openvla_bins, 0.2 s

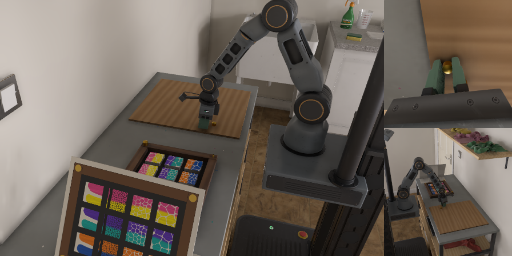R 46 -17 1348, -14 83 54, 8 -54 84, 17. Base. Camera 737, 4 -84 -54

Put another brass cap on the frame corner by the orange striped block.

128 124 126 128 128 128 0 128 128 128
